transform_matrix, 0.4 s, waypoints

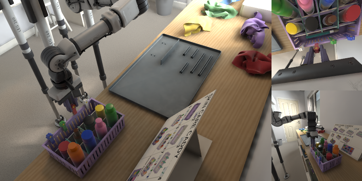R 519 -406 905, 0 -1 -100, -2 -100 1, 21. Base. Camera 1036 -719 1554, -40 56 -73, 84 54 -5
matrix: 1.000 -0.023 -0.004 0.519 -0.023 -1.000 -0.010 -0.406 -0.003 0.010 -1.000 0.905; gripper: 0.021
base: 0.000 0.000 0.000

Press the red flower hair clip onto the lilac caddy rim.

matrix: 1.000 -0.023 -0.004 0.519 -0.023 -1.000 -0.009 -0.406 -0.003 0.009 -1.000 0.896; gripper: 0.000
